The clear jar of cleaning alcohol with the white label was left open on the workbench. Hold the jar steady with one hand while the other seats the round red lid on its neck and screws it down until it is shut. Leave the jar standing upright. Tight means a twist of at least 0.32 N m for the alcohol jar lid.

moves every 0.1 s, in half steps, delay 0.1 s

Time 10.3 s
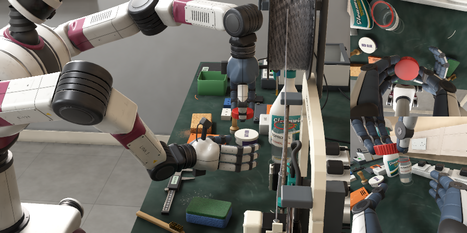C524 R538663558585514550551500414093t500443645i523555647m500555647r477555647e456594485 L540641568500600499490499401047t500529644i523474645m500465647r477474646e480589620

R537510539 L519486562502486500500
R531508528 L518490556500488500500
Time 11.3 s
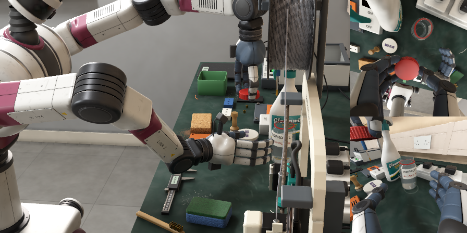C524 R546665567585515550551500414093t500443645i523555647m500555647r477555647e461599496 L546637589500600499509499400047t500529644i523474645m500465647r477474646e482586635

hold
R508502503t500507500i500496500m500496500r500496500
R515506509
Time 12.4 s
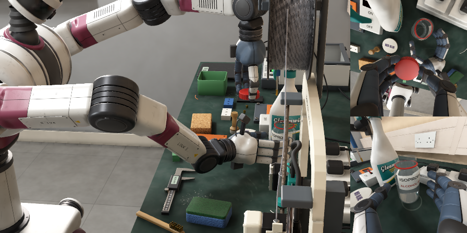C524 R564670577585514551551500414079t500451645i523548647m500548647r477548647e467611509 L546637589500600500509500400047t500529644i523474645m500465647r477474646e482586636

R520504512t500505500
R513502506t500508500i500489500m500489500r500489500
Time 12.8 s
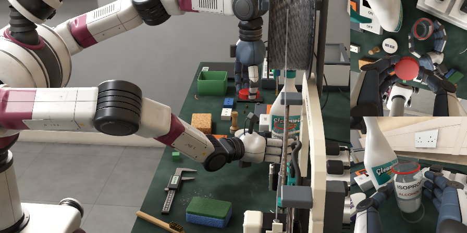C524 R567670579585514550551500414065t500458645i523541647m500541647r477541647e468614512 L546637589500600500509500400047t500529644i523474645m500465647r477474646e482586636

Rt500505499r500497499
Rt500517497i500492499m500491499r500491499
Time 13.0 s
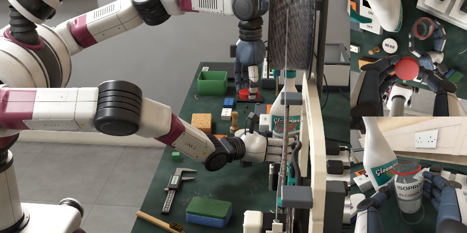C524 R568670579585514550551499414061t500458645i523537647m500538647r477538647e468614512 L546637589500600500509500400047t500529644i523474645m500465647r477474646e482586636

Rt500528493i500487497m500486497r500486497
Rt500529492i500485497m500485497r500485497
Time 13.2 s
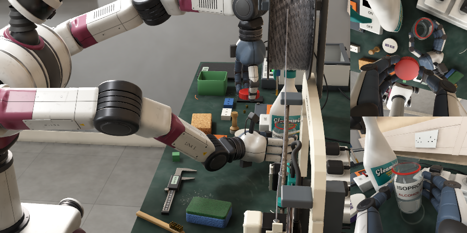C524 R568670579585514550551499414058t500461645i523536647m500537647r477537647e468614512 L546637589500600500509500400047t500529644i523474645m500465647r477474646e482586636

Rt500530492i500483497m500482497r500482497
Rm500483497
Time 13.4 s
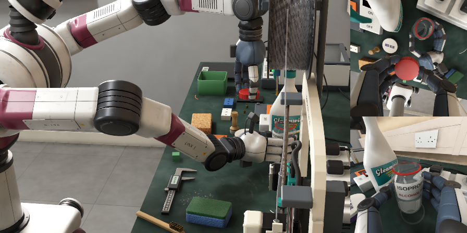C524 R568670579585514550551499414056t500462645i523536646m500536647r477536646e468614512 L546637589500600500509500400047t500529644i523474645m500465647r477474646e482586636

Lt500474491m500525494
hold
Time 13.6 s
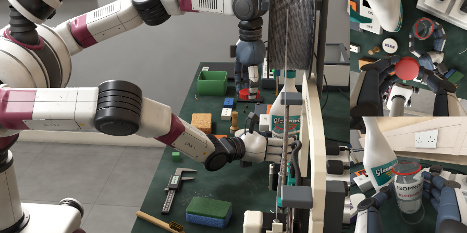C524 R568670579585514550551499414056t500462645i523535646m500536647r477536646e468614512 L546637589500600500509500400047t500529644i523474645m500465647r477474646e482586636

hold
R496496499
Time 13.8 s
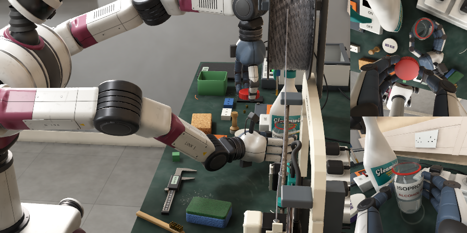C524 R568670579585514550551499414056t500462645i523535646m500536647r477536646e468614512 L546637589500600500509500400047t500529644i523474645m500465646r477474646e482586636

R490492500e498484500
R480488500e497476495 L501502496
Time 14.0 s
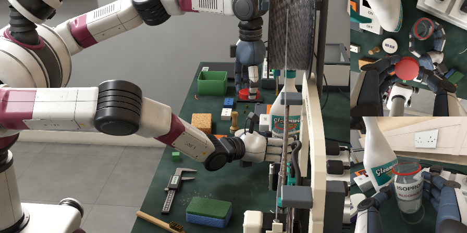C524 R567670579585514550551500414056t500462645i523535646m500536647r477536646e468613512 L546638589500600500509500400047t500529644i523474645m500465646r477474646e482586635

R465488502e496470489 L501506492
R451494499e495468485 L501514484
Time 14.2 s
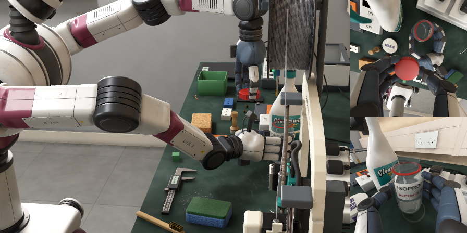C524 R564669580585514550551499414056t500462645i523535646m500536647r477536646e467609511 L546638588500600499509499400047t500529644i523474645m500465646r477474646e482586635

R443496500 L502520476
R441498501 L503524474
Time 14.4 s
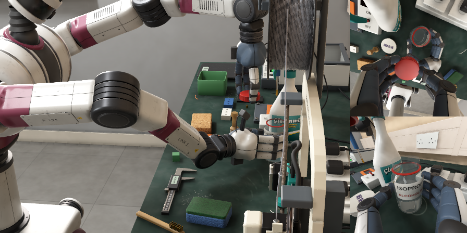C524 R560669580585514550551500414056t500462645i523535646m500536647r477536646e467608510 L547639587500600500509500400047t500529644i523474645m500465646r477474646e482587634

R445502502 L503528474
R457508502 L504530480
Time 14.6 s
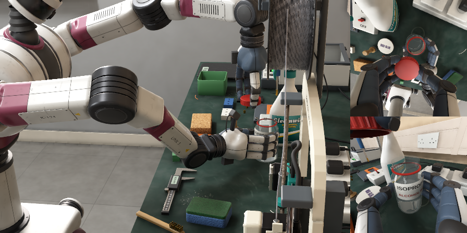C524 R554668580585514550551499414056t500462645i523535646m500536647r477536646e466604508 L547641584500600500509500400047t500529644i523474645m500465646r477474646e483589631

R467510500 L503524486
R477508502 L501516492
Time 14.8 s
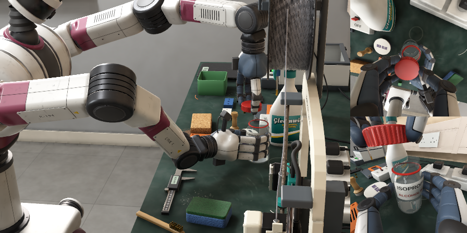C524 R549669580585514550551499414056t500462645i523535646m500536647r477536646e466603507 L547645582500600500509500400047t500529644i523474645m500465646r477474646e483591629

R487506502 L501512494
hold
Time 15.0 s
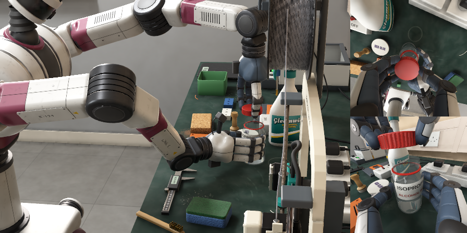C524 R546670580586514550551499414056t500462645i523535646m500536647r477536646e465603507 L547646581500600500509500400047t500529644i523474645m500465646r477474646e483592628

hold
hold
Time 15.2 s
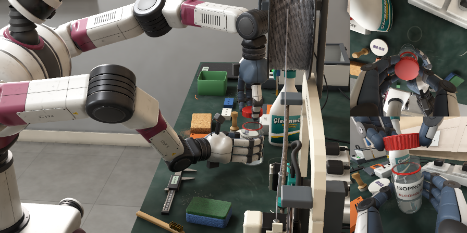C524 R546670580585514550551499414056t500462645i523535646m500536647r477536646e466604507 L548647581500600500509500400047t500529644i523474645m500465646r477474646e483592627

hold
hold
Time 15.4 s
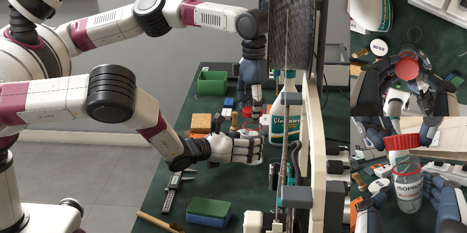C524 R546670580585514550551499414056t500462645i523535646m500536647r477536646e466604507 L548647581500600500509500400047t500529644i523474645m500465646r477474646e483592627

L500502500
L500506500
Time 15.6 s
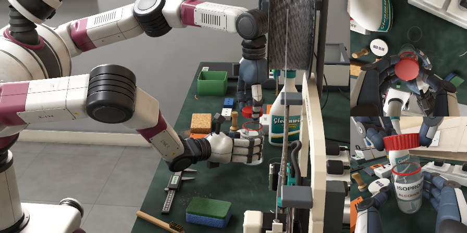C524 R546670580585514550551499414056t500462645i523535646m500536647r477536646e466604507 L548647581500600500509500400047t500529644i523474645m500465646r477474646e483592628

L500510498
L500512498
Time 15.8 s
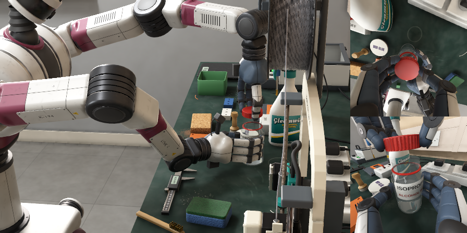C524 R546670580585514550551499414056t500462645i523535646m500536647r477536646e466604507 L548648581500600500509500400047t500529644i523474645m500465646r477474646e483592628

L500512500
L500512500
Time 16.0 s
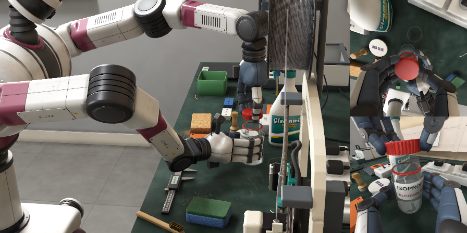C524 R546670580585514550551499414056t500462645i523535646m500536647r477536646e466604507 L548649580500600500509500400047t500529644i523474645m500465646r477474646e483593628

L500512500
L500512500
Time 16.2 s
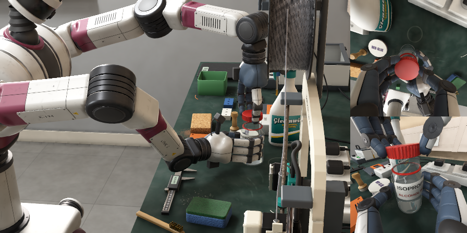C524 R546670580585514550551499414056t500462645i523535646m500536647r477536646e466604507 L548650580500600500509500400047t500529644i523474645m500465646r477474646e484593628

L500512500
L500512500
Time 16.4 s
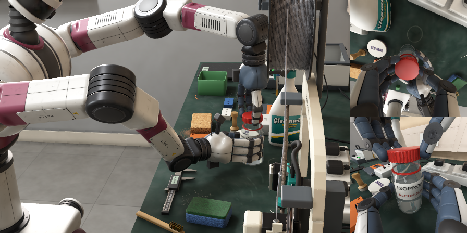C524 R546670580585514550551499414056t500462645i523535646m500536647r477536646e466604507 L548651580500600500509500400047t500529644i523474645m500465646r477474646e484594628

L500512500
L500510500
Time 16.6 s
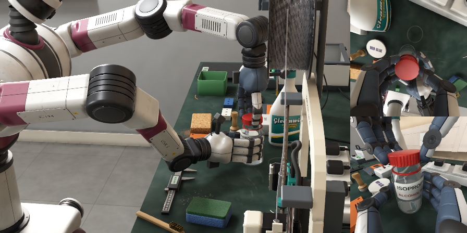C524 R546670580585514550551499414056t500462645i523535646m500536647r477536646e466604507 L548653580500600500509500400047t500529644i523474645m500465646r477474646e484594628

L500510500
L498512498
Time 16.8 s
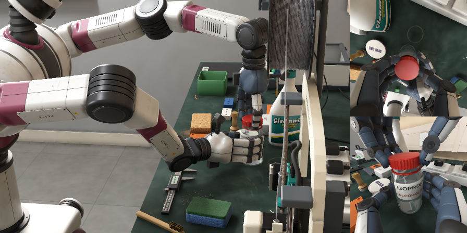C524 R546670580585514550551499414056t500462645i523535646m500536647r477536646e466604507 L548654581500600500509500400047t500529644i523474645m500465646r477474646e484594628

L500500500
hold
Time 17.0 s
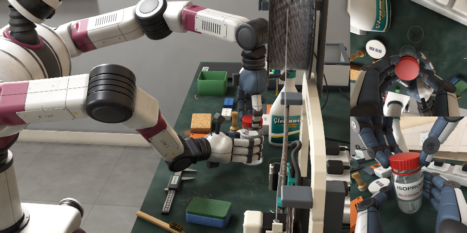C524 R546670580585514550551499414056t500462645i523535646m500536647r477536646e466604507 L548654581500600500509500400047t500530644i523474645m500465646r477474645e484594628

hold
hold
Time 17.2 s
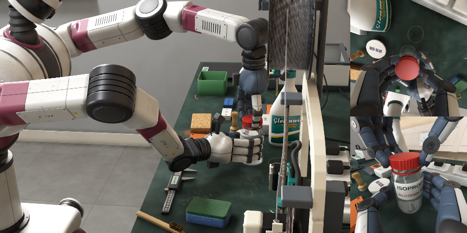C524 R546670580585514550551499414056t500462645i523535646m500536647r477536646e466604507 L548654581500600500509500400047t500530644i523474645m500465646r477474645e484594628

hold
hold
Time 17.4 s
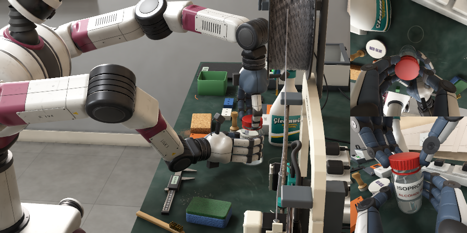C524 R546670580585514550551499414056t500462645i523535646m500536647r477536646e466604507 L548654581500600500509500400047t500530644i523474645m500465646r477474645e484594628

L500502498498524500500
L498502498498550500500
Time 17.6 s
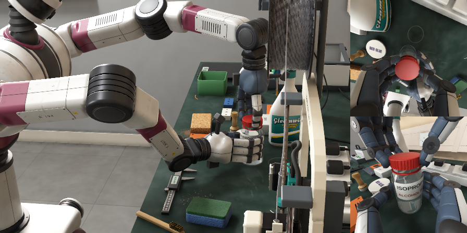C524 R546670580585514550551499414056t500462645i523535646m500536647r477536646e466603507 L548654581500600500509500400047t500530644i523474645m500465646r477474645e484594628

L498504500498576500500
L498504500498596500500
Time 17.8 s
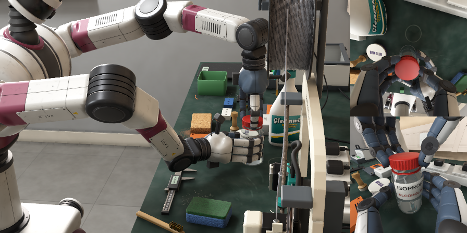C524 R546670580585514550551499414056t500462645i523535646m500536647r477536646e466603507 L548654581500600500492500400047t500530644i523474645m500465646r477474645e484594628

L498504500498608500500e506510511
L496504499500614500500
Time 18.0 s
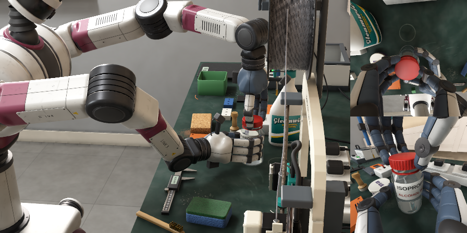C524 R546670580585514550551499414056t500462645i523535646m500536647r477536646e466604507 L547654580500600500460500408047t500530644i523474645m500465646r477474645e484594629

L498502502500616502500
L498504502498616502500
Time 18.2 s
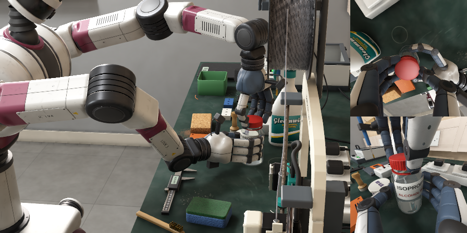C524 R546670580585514550551499414056t500462645i523535646m500536647r477536646e466604507 L547654581501600500420501440047t500530644i523474645m500465646r477474645e485595630

L498504502498616502500e504510513
L498504502500616500500
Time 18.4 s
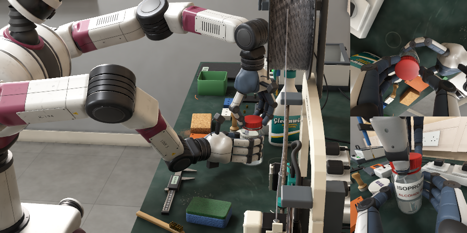C524 R546670580585514550551500414056t500462645i523535646m500536647r477536646e466604507 L547654581500600500403500478047t500530644i523474645m500465646r477474645e485596631

L500504502500616500500
L500504502500616502500e503512505
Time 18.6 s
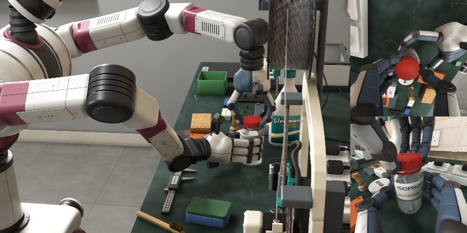C524 R546670580585514550551500414056t500462645i523535646m500536647r477536646e466604507 L547654581501600500400501509047t500530644i523474645m500465646r477474645e485596632

L501504504500616502500
L502504502500616500500
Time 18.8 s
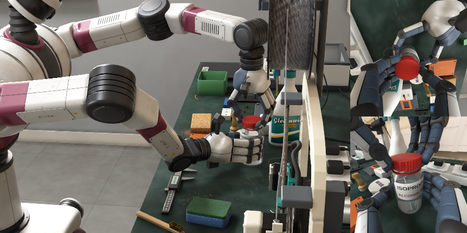C524 R546670580585514550551500414056t500462645i523535646m500536647r477536646e466604506 L547654581501600500413501549047t500530644i523474645m500465646r477474645e485597633

L502504502500616500500
L502504500502616500500e503514496
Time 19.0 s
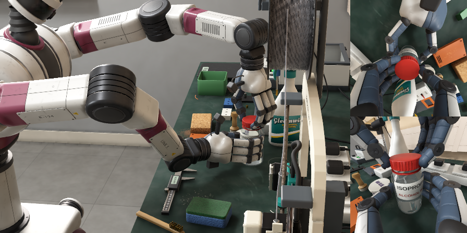C524 R546670580585514550551500414056t500462645i523535646m500536647r477536646e466604507 L547654582501600499440501580047t500530644i523474645m500465646r477474645e486597633

L502504500502616500500
L502504500500616500500
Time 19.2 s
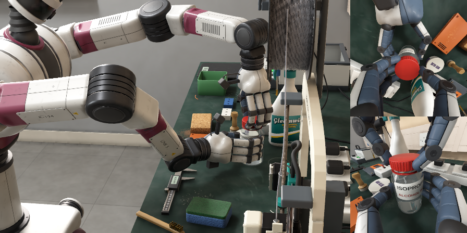C524 R546670580585514550551500414056t500462645i523535646m500536647r477536646e466604507 L547654582500600499478501598047t500530644i523474645m500466646r477474645e486598633

L502504500500616500500
L502504498502614500500e499512492
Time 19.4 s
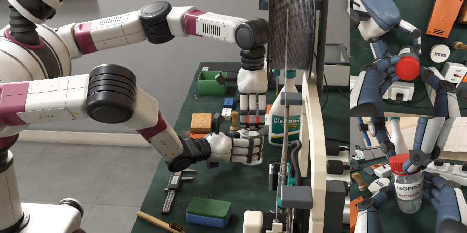C524 R546670580585514550551500414056t500462645i523535646m500536647r477536646e466604507 L547654582500600499530501595047t500530644i523474645m500465646r477474645e486599633

L502504498502604500500
L502504498500590500500
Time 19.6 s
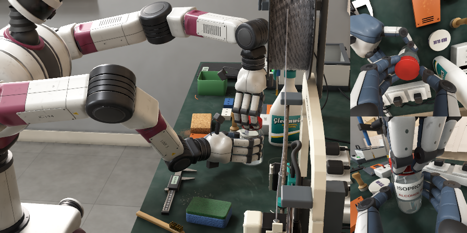C524 R546670580585514550551499414056t500462645i523535646m500536647r477536646e466604507 L548655582500600499557501582047t500530644i523474645m500466646r477474645e486600633

L502504500500574498500
L500504498500560498500
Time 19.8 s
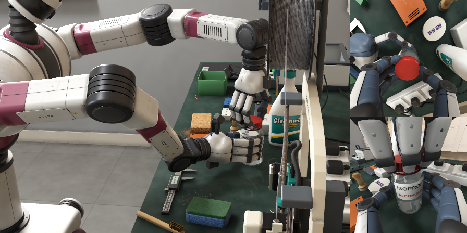C524 R546670580585514550551499414056t500462645i523535646m500536647r477536646e466604507 L548655582499600499581501558047t500530644i523474645m500466646r477474645e486601632

L500504500500546500500
L502504500502538500500
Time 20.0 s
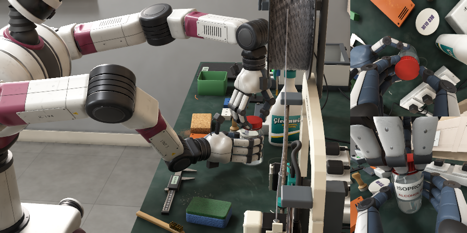C524 R546670580586514550550499414056t500462645i523535646m500535646r477536646e466604507 L548655581500600499594500535047t500530644i523474645m500466646r477475645e486601632

L502504500502534500500
L500504498500530498500e502508502
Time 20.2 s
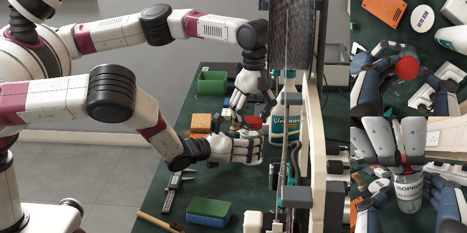C524 R546670580586514550550499414056t500462645i523535646m500535646r477536646e466603507 L548655582500600499597501526047t500530644i523474645m500466646r477475645e486601631

L500504500500522498500
R500500500500500500500 L500500500500496500500
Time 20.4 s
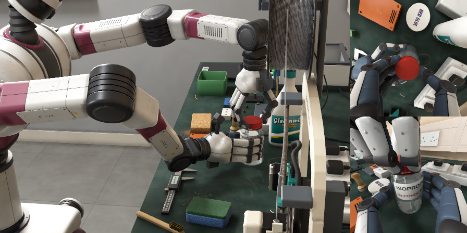C524 R546670580586514549550499413056t500461645i523535646m500535646r477535646e466603507 L548655581500600499599500516047t500530644i523474645m500466646r477475645e486601631

R500500500
hold
